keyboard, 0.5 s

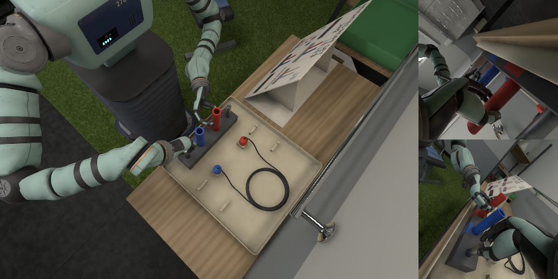R -83 639 208, 4 100 4, 85 -6 53, 10, tips 13 28 105, 21 50 106, 5 52 106. L 14 639 319, 74 2 -67, 67 -1 74, 23, tips 13 -22 105, 20 -57 105, 5 -57 105. Base. Camera 1469, -1 93 36, 100 1 0

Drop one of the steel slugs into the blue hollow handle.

R> x10 thumb 1 8 -3 index -1 -3 -1 middle 0 -2 -2 L> f11 s1 z6 thumb 0 10 2 index 0 -6 1 middle 0 -7 1
